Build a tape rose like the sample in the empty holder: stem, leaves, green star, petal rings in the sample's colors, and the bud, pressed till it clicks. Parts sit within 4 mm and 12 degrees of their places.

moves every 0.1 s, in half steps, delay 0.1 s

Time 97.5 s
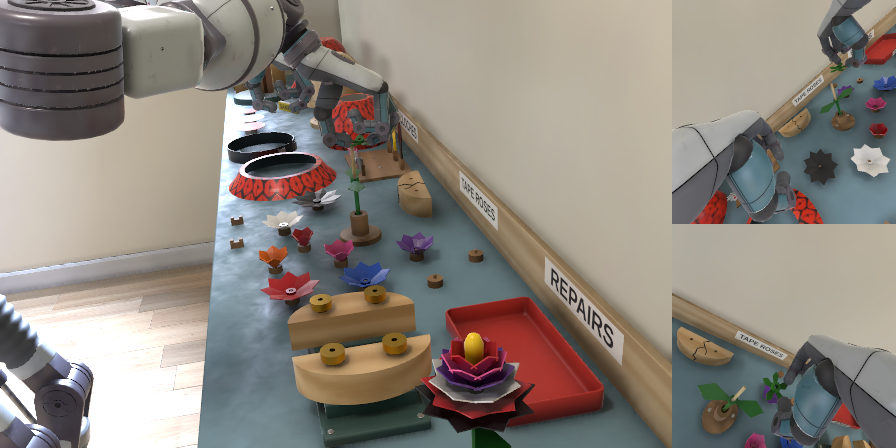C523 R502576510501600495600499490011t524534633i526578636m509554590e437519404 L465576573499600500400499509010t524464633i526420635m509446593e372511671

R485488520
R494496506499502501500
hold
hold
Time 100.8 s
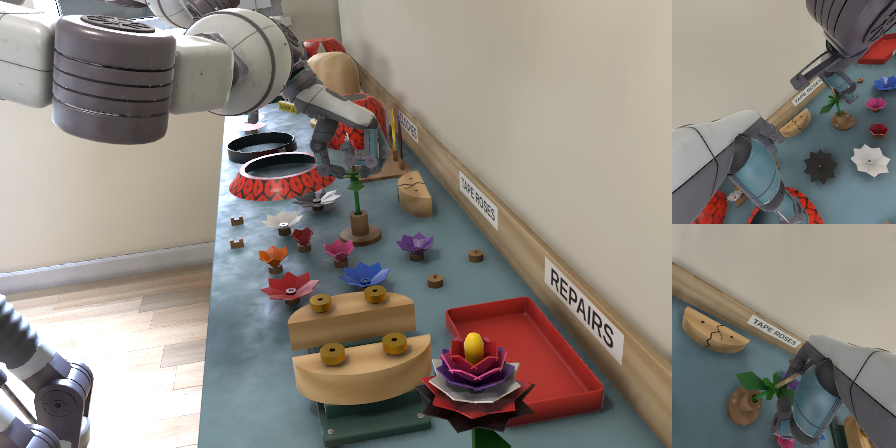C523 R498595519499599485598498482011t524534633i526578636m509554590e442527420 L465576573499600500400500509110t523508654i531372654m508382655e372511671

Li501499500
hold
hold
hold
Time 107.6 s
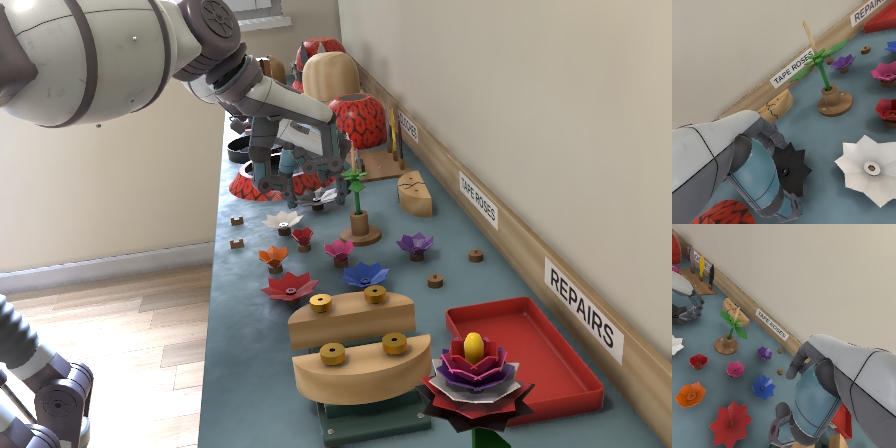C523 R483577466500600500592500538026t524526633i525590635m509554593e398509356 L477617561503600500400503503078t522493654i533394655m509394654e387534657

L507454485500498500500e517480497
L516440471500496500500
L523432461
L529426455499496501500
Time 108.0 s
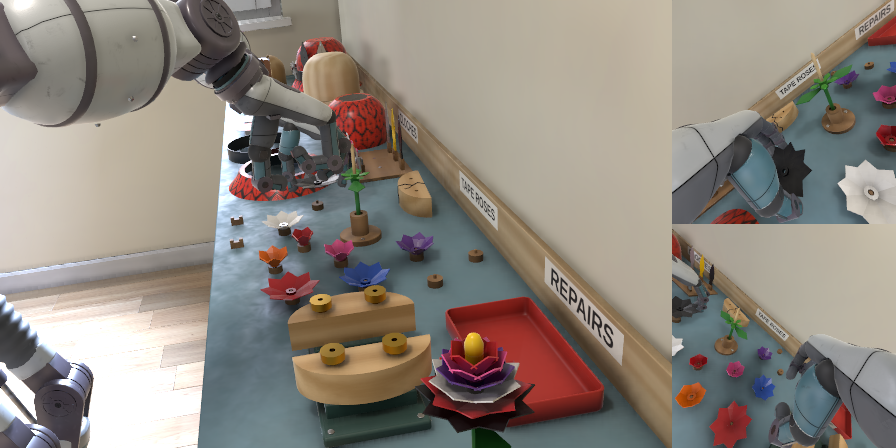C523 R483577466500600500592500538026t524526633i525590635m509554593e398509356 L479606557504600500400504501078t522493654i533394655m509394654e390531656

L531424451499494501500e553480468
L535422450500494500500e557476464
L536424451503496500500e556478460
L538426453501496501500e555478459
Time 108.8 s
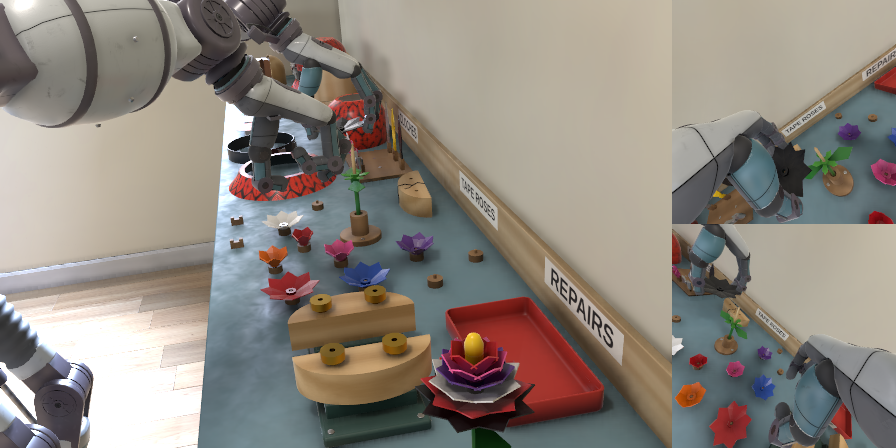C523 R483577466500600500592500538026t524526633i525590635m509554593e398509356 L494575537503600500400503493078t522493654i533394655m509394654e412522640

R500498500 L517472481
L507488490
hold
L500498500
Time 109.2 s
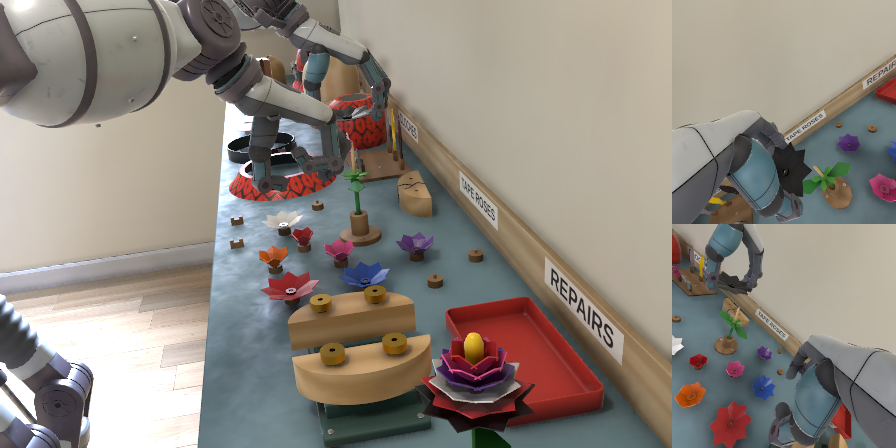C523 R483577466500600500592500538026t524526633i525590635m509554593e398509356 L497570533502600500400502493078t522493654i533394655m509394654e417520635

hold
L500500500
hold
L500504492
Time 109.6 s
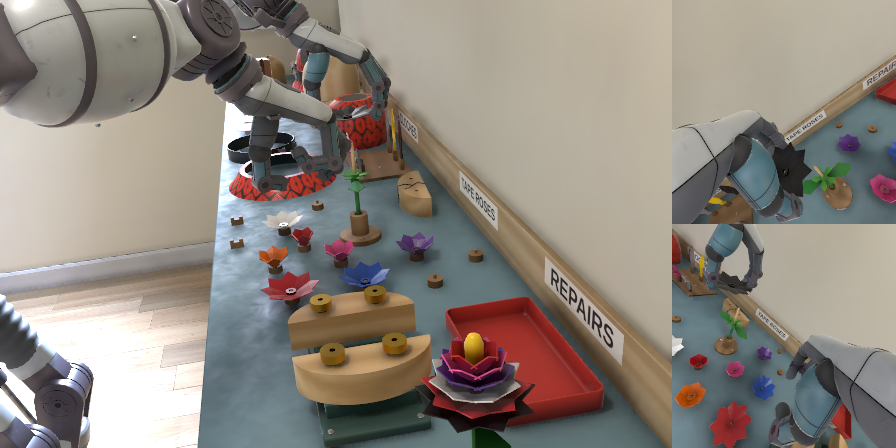C523 R483577466500600500592500538026t524526633i525590635m509554593e398509356 L497570533503600500400503493078t522493654i533394655m509394654e417520635

L502510476499498501500
L504518463
L505520456499500504500e522508468
L504520460e522506471
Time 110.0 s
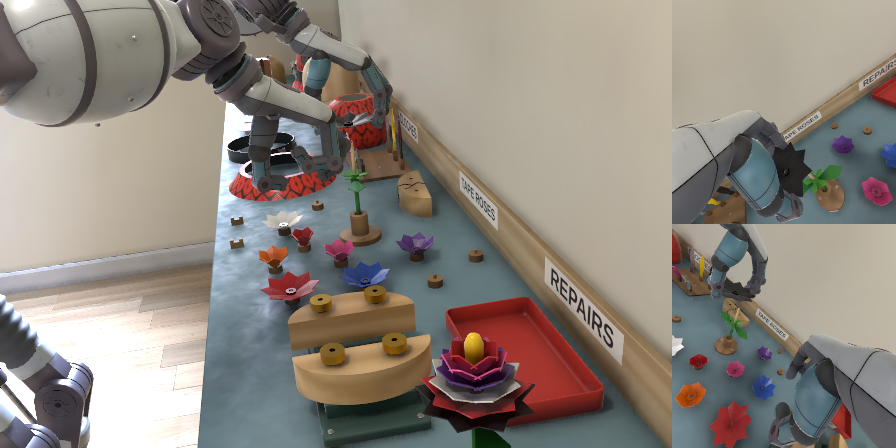C523 R483577466500600500592500538026t524526633i525590635m509554593e398509356 L497573527502600499400501492078t522493654i533394655m509394654e419522632

L502518470499500501500e515508478
L500520483499500501500
L503510494
L501514501
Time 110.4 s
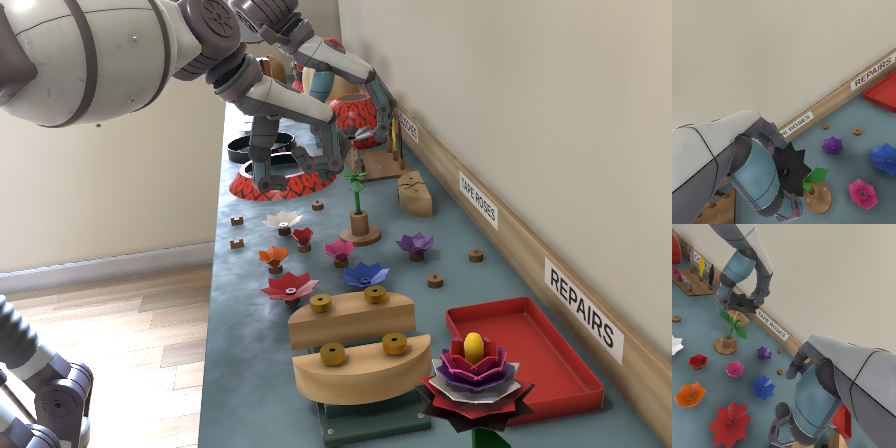C523 R483577466500600500592500538026t524526633i525590635m509554593e398509356 L498576521500600498400500492078t522493654i533394655m509394654e423524627

L503514503
L504512501
L500512500
L499520499
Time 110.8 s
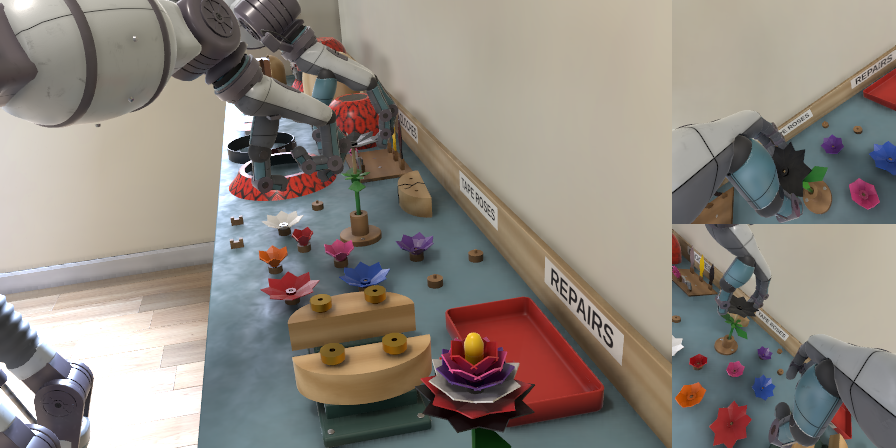C523 R483577466500600500592500538026t524526633i525590635m509554593e398509356 L498579522500600498400499492078t522493654i533394655m509394654e422525626

L500528500
L500534500
L500536500
L500536500e496510499
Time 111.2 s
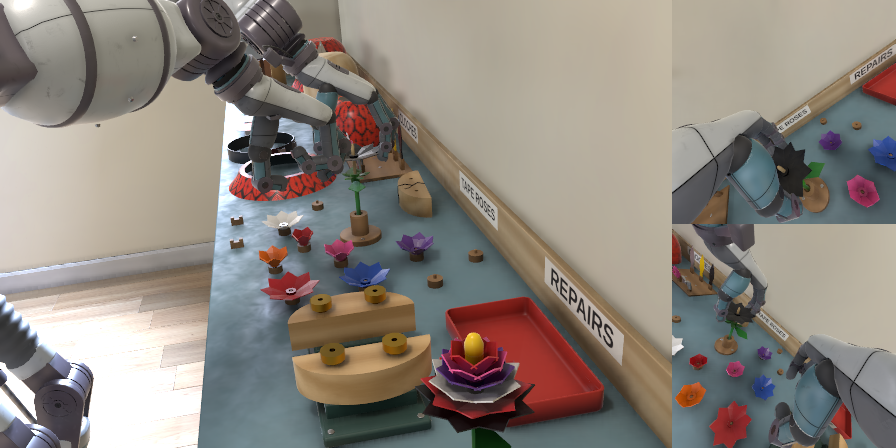C523 R483577466500600500592500538026t524526633i525590635m509554593e398509356 L498586522500600498400499492078t522493654i533394655m509394654e422528626

L500532500
L499522499
L497512500
hold
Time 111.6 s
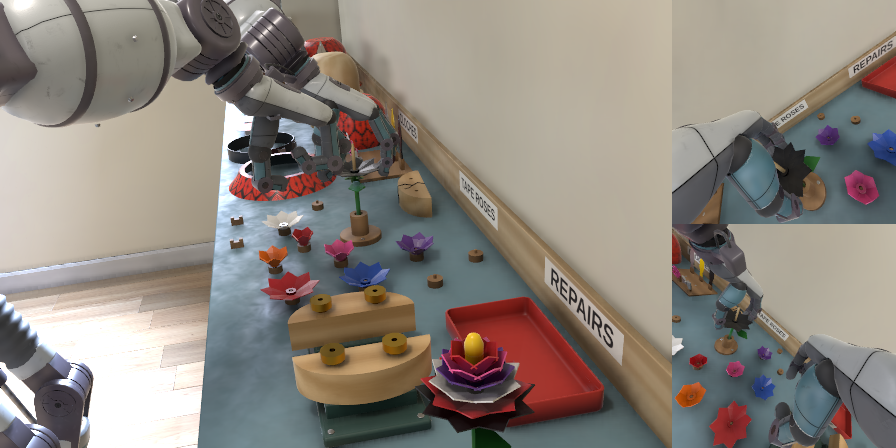C523 R483577466500600500592500538026t524526633i525590635m509554593e398509356 L498592522499600498400499492078t522493654i533394655m509394654e421531625

hold
hold
Rt500500501i500502502m500500501
Rt501494510i500510512m499502514
Rt501480518i502524518m498512538
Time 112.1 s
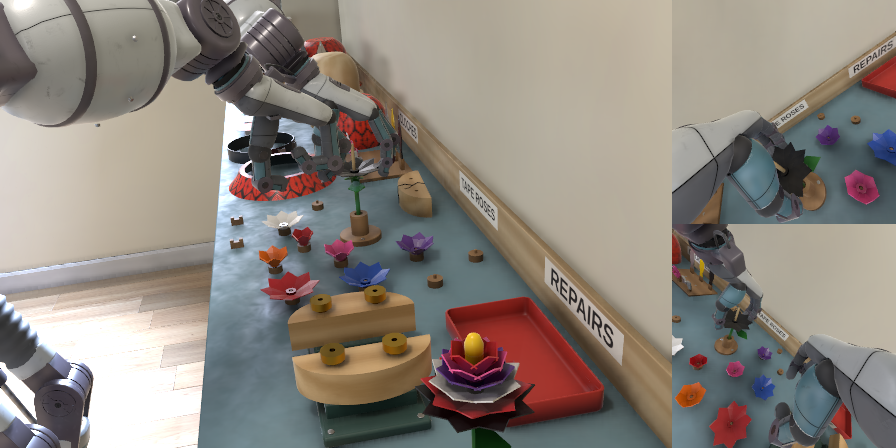C523 R483577466500600500592500538027t524525634i525592637m509554594e398509356 L498591522500600498400499492078t522493654i533394655m509394654e421531626

Rt501470517i504532514m499547555
Rt500470508i508525505m501571543
Rt497482501i507512500m502561520
Ri505504500m502529502
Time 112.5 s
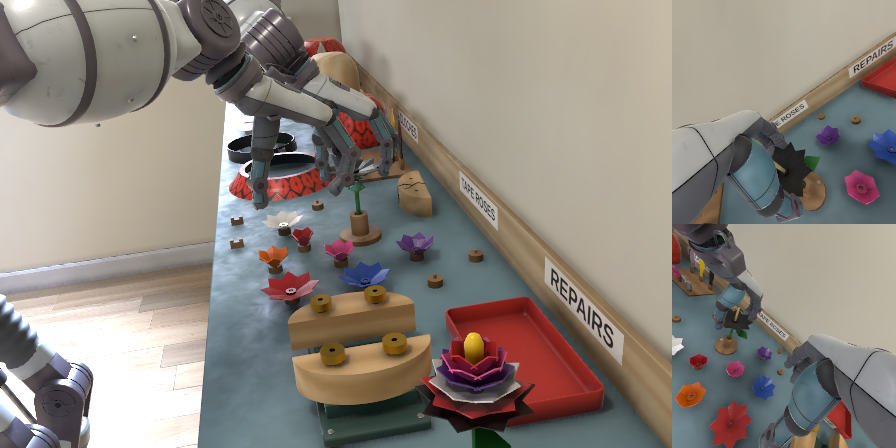C523 R483577466500600500592500538106t525492653i531627654m508611655e398509356 L498591522500600498400499492078t522493654i533394655m509394654e421531626

Rt497496499i502502500m501510499
hold
hold
hold
R497506500500508500500t500503501i500494501m500496500 Li500499500m500499500
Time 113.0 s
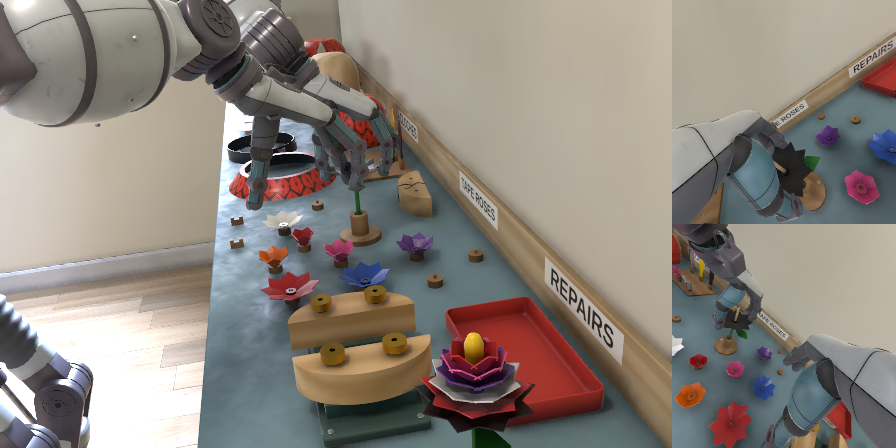C523 R483577466500600500592500538119t521486652i534630654m509630654e398509356 L498591522500600498400500492078t522493654i533394655m509394654e421531626

R496512501500516500500t500506501i500491501m500492500 Lt500502500i500496500m500496500
R493520504500524500500t500509501i500489500m500489500 Lt500505500i500493500m500493500
R493524504499532499500t500510501i500490500m500489501 Lt500506500i500492500m500493500
R491526505499536499500t500510500i500496500m500489500 Lm500495500
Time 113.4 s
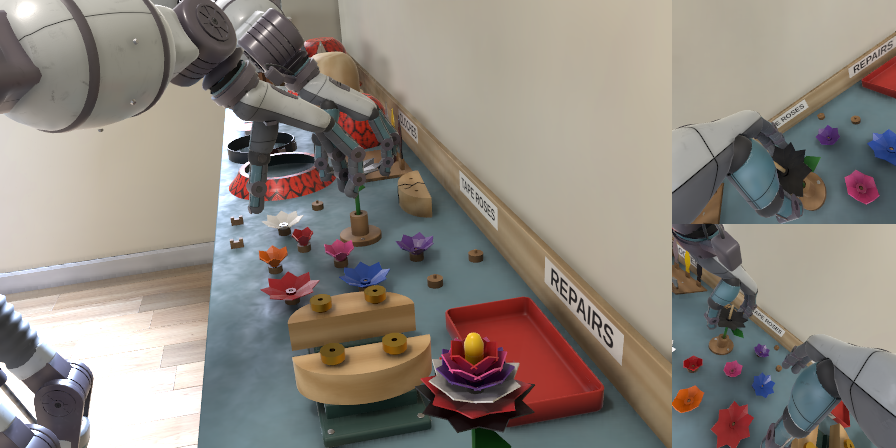C523 R482579466500600500596500528107t521493653i534620655m509622654e399511357 L498591522500600498400500492084t522495654i533390655m509390654e421531626

R490526507500536497500t500504500i500496500m500495500 L500498500
R490526504500534497500t500503500i500496500m500497500e521522522 L500486500
R489526505499534499500i500499500e526520525 L500472500
R489526505499536499500t500505500i500499500m500497500 L497464506500502500500
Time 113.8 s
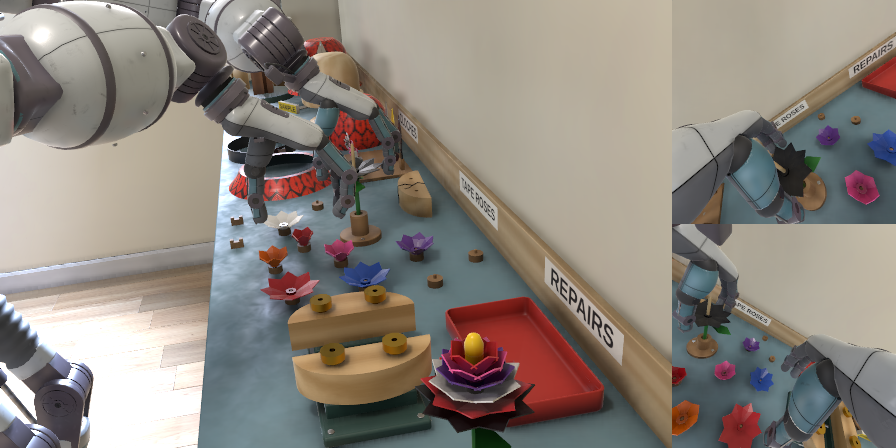C523 R480584467501600500600499504092t521501653i534614655m509613654e403516361 L498591522500600498400499492093t522499654i533385655m509386654e421530626

R490526507499536499500t500500499i500499500m500499500 L490466515
R490526507497534497500t500499500i499500500 L472472540500504500500
R489526505496534499500t500501500i500499500 L456482564501506501500e455478566
R487526507497536500500t500502500 L446488580501508501500e439476578
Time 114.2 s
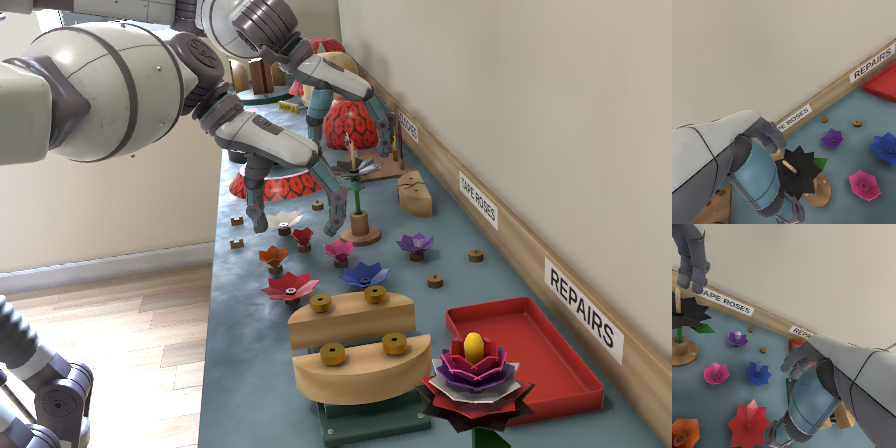C523 R478591468503600500597497475088t521503653i533612655m509611655e408522367 L495583526500600498400500494093t522499654i533385655m509385654e419527631

R489526508499536499500 L443490585500508500500e429478582
R489528508499536499500 L442492587500508500500e422478583
R489528505497536500500 L442490584500508503500e419476578
R490524504497534500500e529514539 L443484585501508501500e414470572
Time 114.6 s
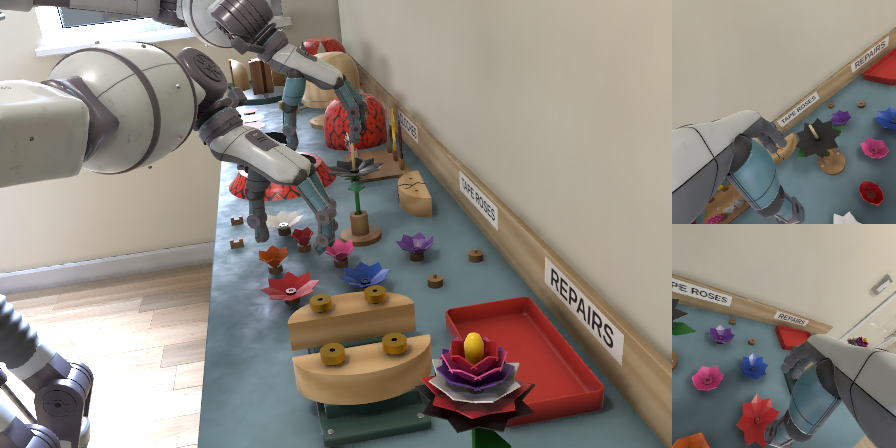C523 R475597469503600499586497449086t521505653i534611655m509611655e413529374 L483581544501600499400501500093t522499654i533385655m509385654e404522648

R489526505499534499500e533500537 L443484585501508501500e408468569
R491528505499536499500e535498539 L443488582500508500500e407468565
R491528505497536500500e533498540 L448492578499508501500
R496526504497534500500e530496537 L459494561500506503500
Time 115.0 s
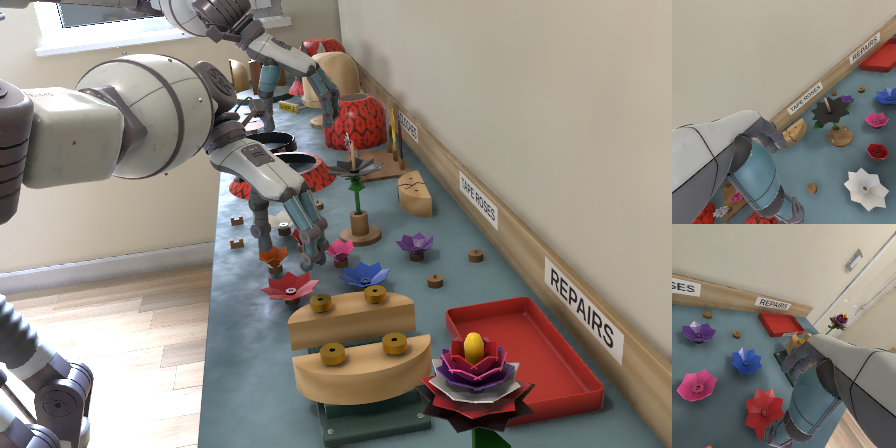C523 R473603470504600498569496428086t521505653i534611655m509611655e420531382 L471578562501600500400501506093t522499654i533385655m509385654e384516664

R497526503500530500500e526492533 L472496543501504501500
R499534499500518500500e524490524 L485502520
R501530499499508501500e519484517
R500520500e511490512
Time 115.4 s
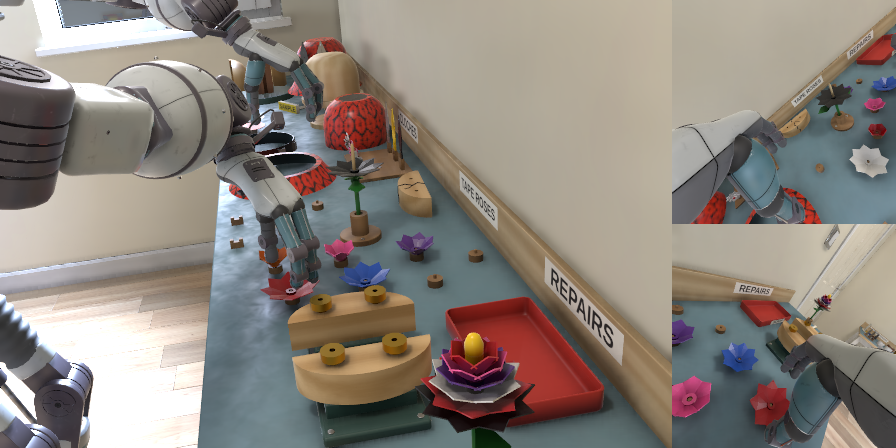C523 R472609471504600496553495415086t521505653i534611655m509611655e425529389 L464577572501600500400501510093t522499654i533385655m509385654e372512670

Re504494504
R499502501500500500500
L499500501
hold
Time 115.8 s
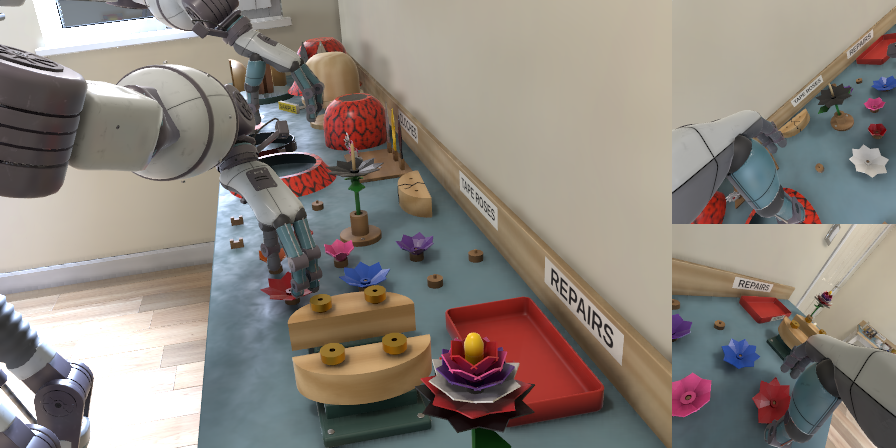C523 R472611471503600496551495414086t521505653i534611655m509611655e427528390 L464577572500600500400500510093t522499654i533385655m509385654e372512670

hold
R500518500e507492507
R499532501500502500500e515482516
R499534501e518478519
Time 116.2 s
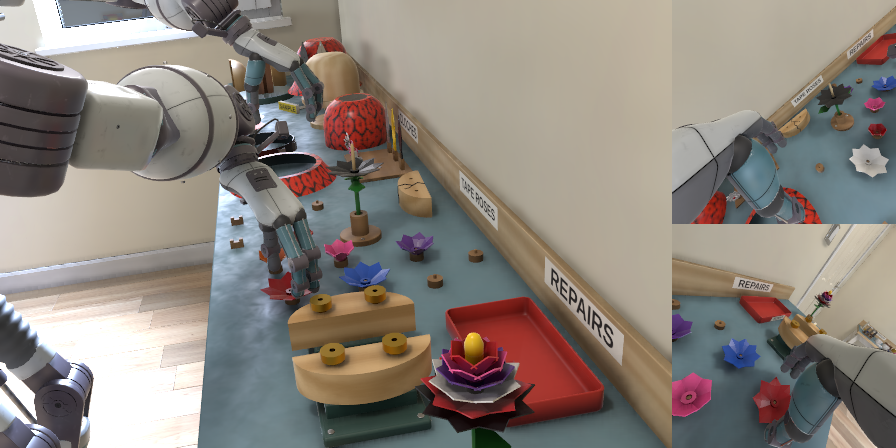C523 R472613471503600496551495414086t521505653i534611655m509611655e428527391 L464577572500600500400500510093t522499654i533385655m509385654e372512670

R501528501e518478516
R500518500e510488510
hold
hold
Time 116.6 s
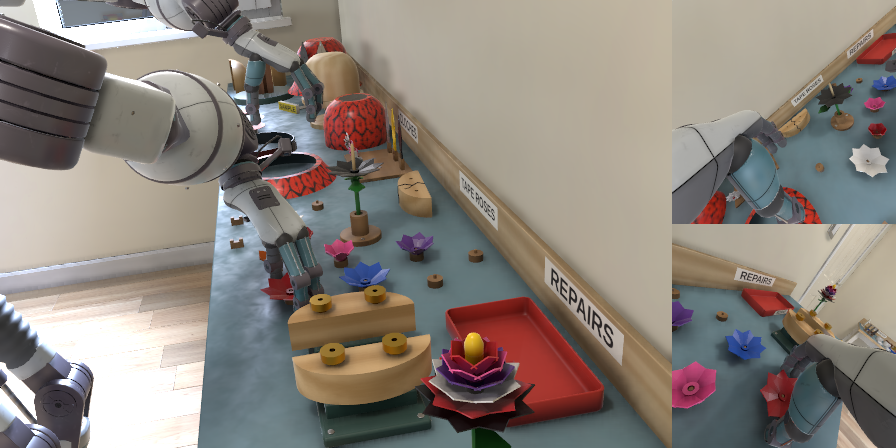C523 R472619471503600496551495414086t521505653i534611655m509611655e431524394 L464577572500600500400500509093t522499654i533385655m509385654e372512670

Rt500502500i500498500m500498500
Rt500506500i500495500m500495500
Ri500495500
Rt500505500i500495500m500495500
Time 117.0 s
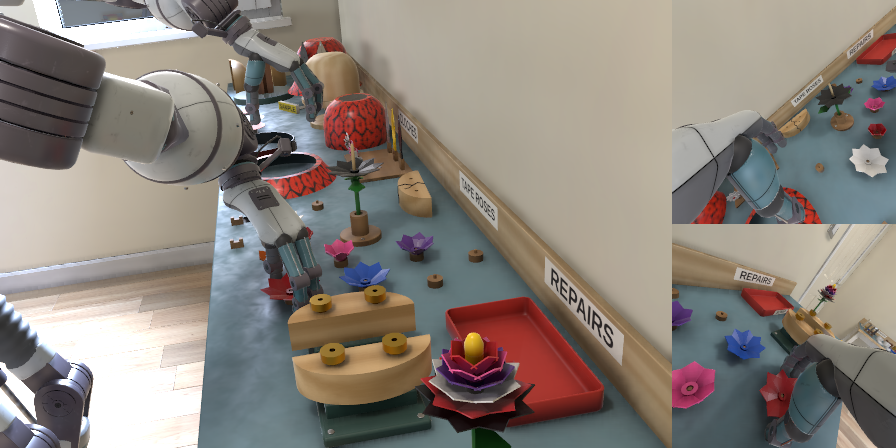C523 R472619471503600496551495414084t521506653i534610655m509610655e431523394 L464577572500600500400500510093t522499654i533385655m509385654e372511670

Rt500501500i500499500m500499500
Rt500501500m500499500
Rt500502500i500498500m500498500
Rt500501500i500499500m500499500
Rt500501500i500499500m500499500
Rt500501500
hold
Rt500501500i500499500m500499500
hold
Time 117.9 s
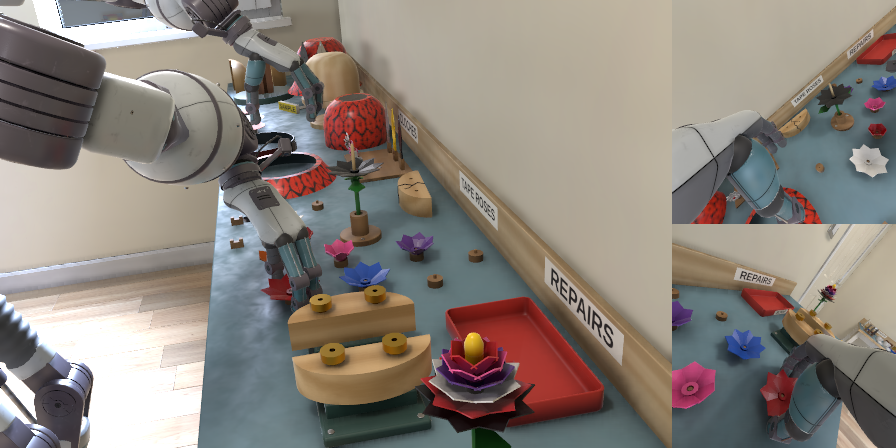C523 R472619471503600496551495414071t521512653i534604655m509604655e431523394 L464577572500600500400500509093t522499654i533385655m509385654e372511670

hold
R501486501i500499500e508476503
R500472503500496500500e515454505
R505462509500490500500e513452502
R510464516499482501500
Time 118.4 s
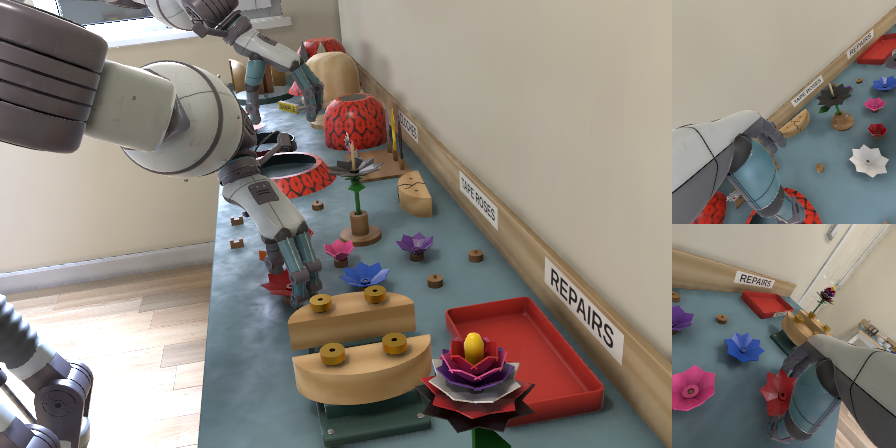C523 R472616471503600496552495415070t521512653i534603655m509603655e432518395 L465577572500600500400500509093t522499654i533385655m509385654e372511670

R519456526500474500500
R525454537500468500500
R530454543500464500500
R532454547501464501500
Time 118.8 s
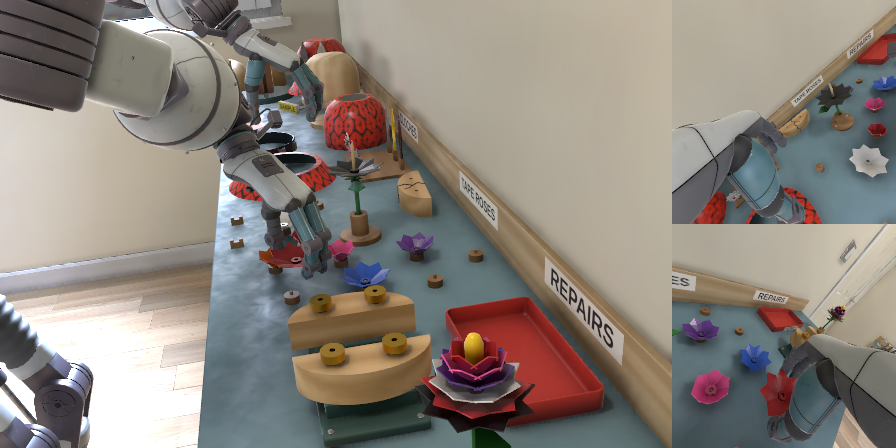C523 R476607477504600496567494426070t521512653i534603655m509603655e434511395 L464577572500600500400500510093t522499654i533385655m509385654e372511670

R533454549501464501500
R533454549501464499500
R532456547501464499500
R532456547501464499500
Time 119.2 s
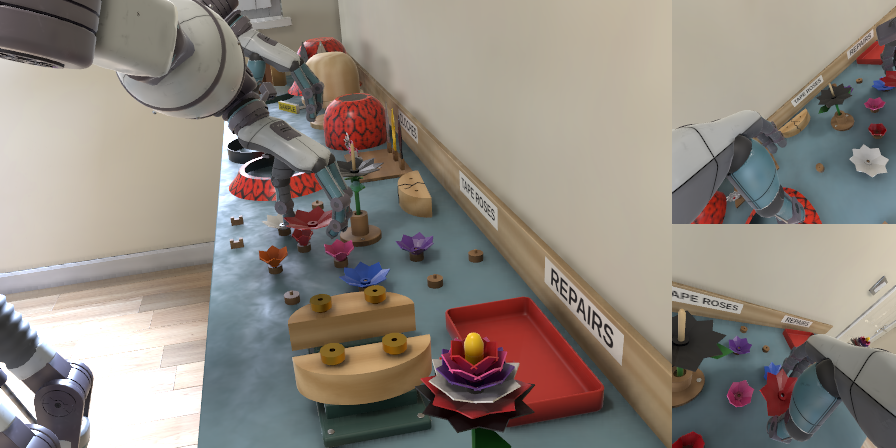C523 R483597487504600497584495447070t521512653i534603655m509603655e437502397 L464577572500600500400500509093t522499654i533385655m509385654e372511670

R533454546501464499500
R533454546501464501500
R533452546501464501500
R532454544501464499500
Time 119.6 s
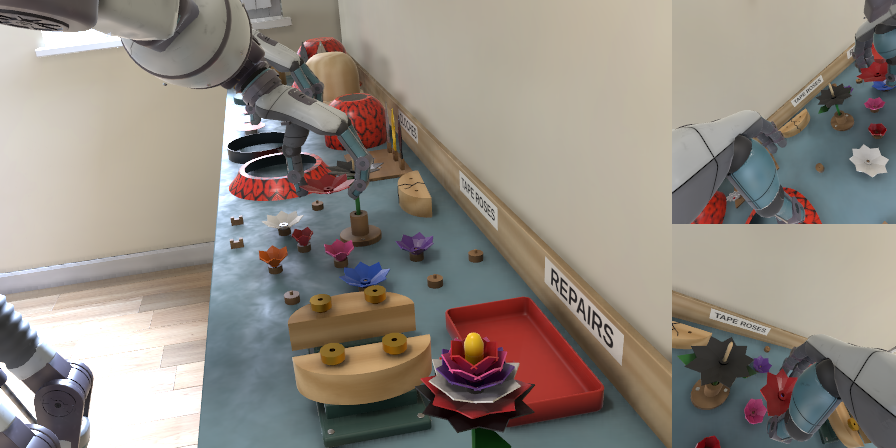C523 R489588496505600498595494469070t521512653i534603655m509603655e438495399 L464577572500600500400500510093t522499654i533385655m509385654e372511670

R530452546503464500500
R530452546503464500500e501464504
R529454542501468499500e501476504
R525462534501472499500e500494500
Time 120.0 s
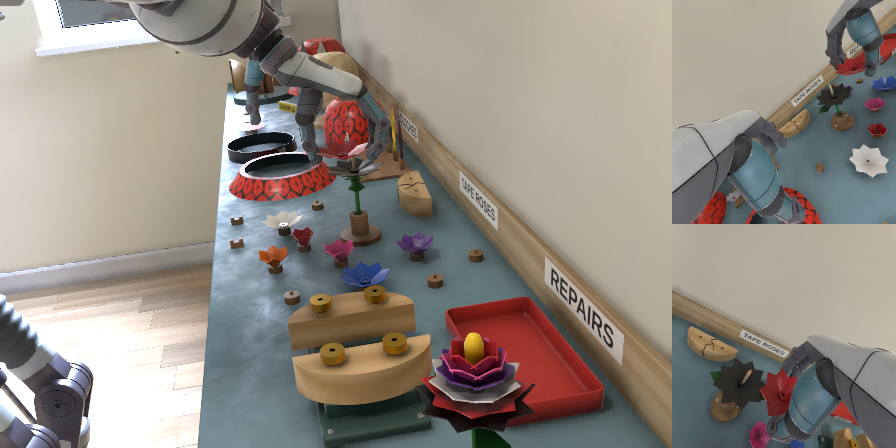C523 R497576508505600500600495499070t521512653i534603655m509603655e438488400 L464577572500600500400500510093t522499654i533385655m509385654e372512670

R519472526503478500500e499498499
R514482517503486500500
R508490509503492500500
hold
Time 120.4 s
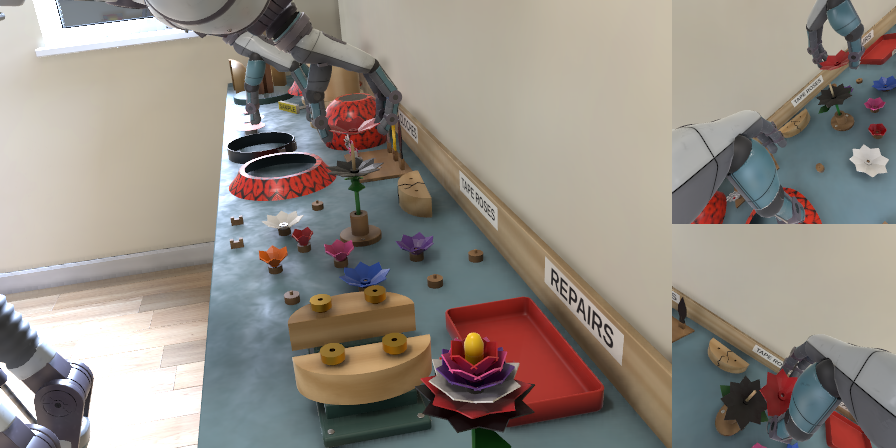C523 R501569514506600501599494516070t521512653i534603655m509603655e439486401 L465577572500600500400500509093t522499654i533385655m509385654e372511670

R499500499500500500500
hold
R500500500
R500502503
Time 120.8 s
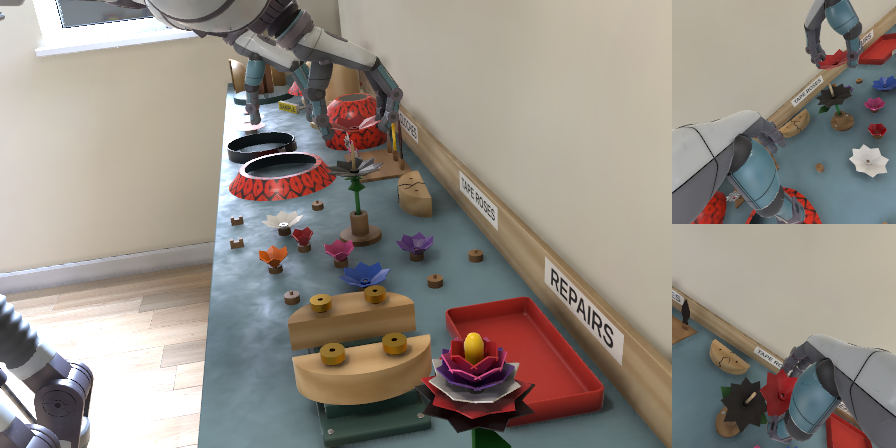C523 R501569514505600501598494517070t521512653i534603655m509603655e438486401 L464577572500600500400500510093t522499654i533385655m509385654e372511670

R495508515
R492516530500500503500
R492520538
R494518539499500501500
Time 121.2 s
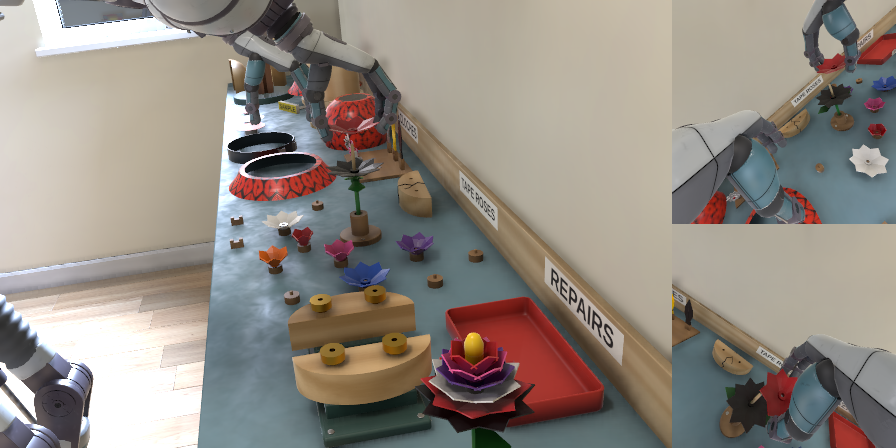C523 R500571517504600501598495517070t521512653i534603655m509603655e440487404 L464577572500600500400500509093t522499654i533385655m509385654e372511670

R495518530
R497518517
R499516504
R501512499
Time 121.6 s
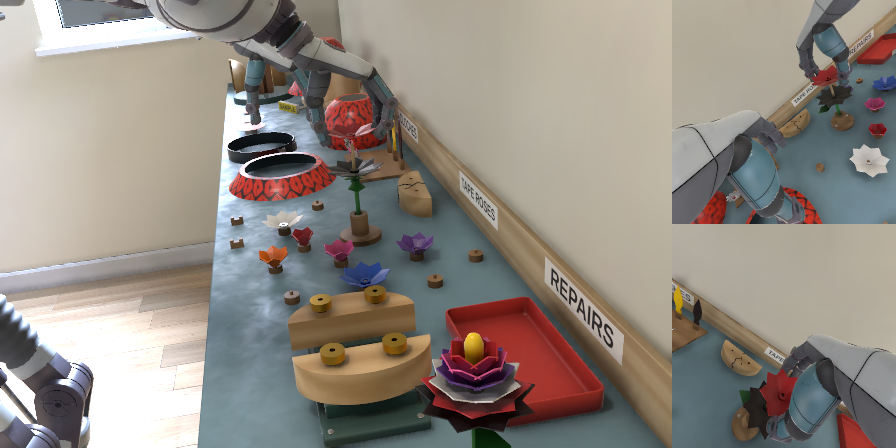C523 R499575524504600501598496517070t521512653i534603655m509603655e443489410 L465577573500600500400500509093t522499654i533385655m509385654e372511670

R504510499
R503512500
R500514500
R500516500
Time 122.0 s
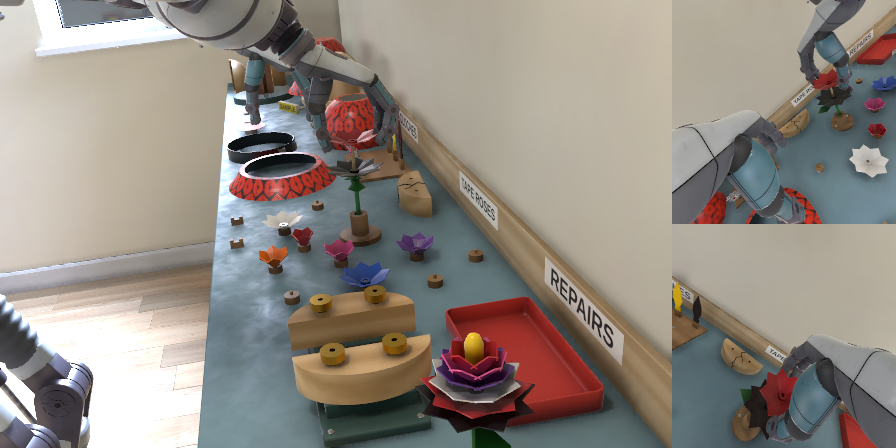C523 R500578524504600501598496517070t521512653i534603655m509603655e443491410 L464577572500600500400500510093t522499654i533385655m509385654e372511670

R500524500
R500530500
R500532500
R500526500
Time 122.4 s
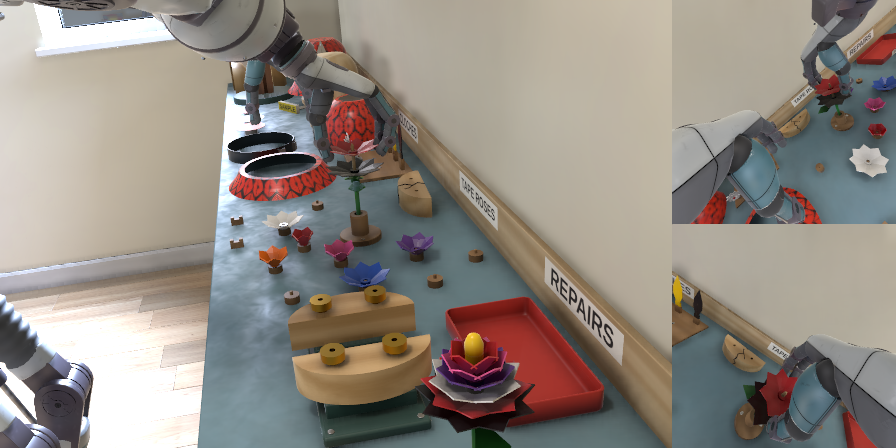C523 R500583524504600501598496517070t521512653i534603655m509603655e443494411 L464577572500600500400500509093t522499654i533385655m509385654e372511670

R500516500
hold
hold
hold
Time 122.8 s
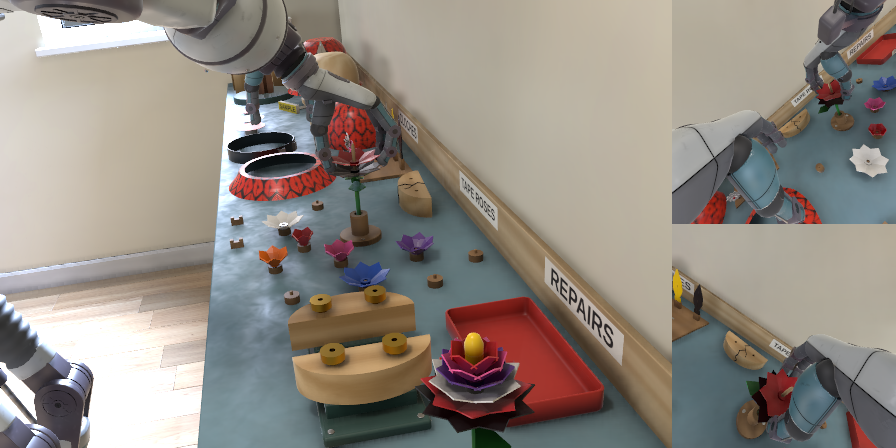C523 R500587524504600501598496517070t521512653i534603655m509603655e443496411 L465577572500600500400500510093t522499654i533385655m509385654e372511670

hold
hold
Rt500497500i500503500m500503500 L500514483499502499500t500498500i500503500m500503500
Rt500494500i500506500m500507500 L498528463499504499500t500496500i500505500m500505500
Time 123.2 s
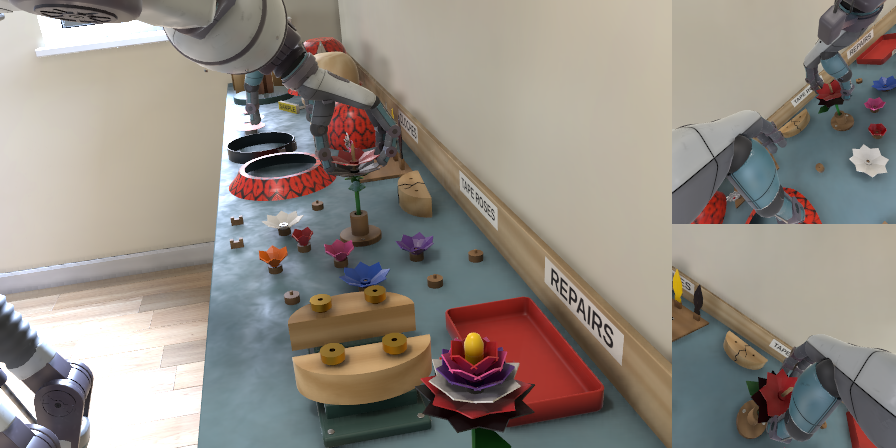C523 R500587524504600501598496517070t521512653i534603655m509603655e443496411 L464577572500600500400500509093t522499654i533385655m509385654e372511670

Rt500492500i500508500m500508500 L494546442500506497500m500505500
R500500500i500505500 L494554428500508497500t500496500i500505500m500504500
Rt500497500 L493560421500510497500t500496500
R500498500 L493558418499510496500t499500500i501500500m501500500e550548460
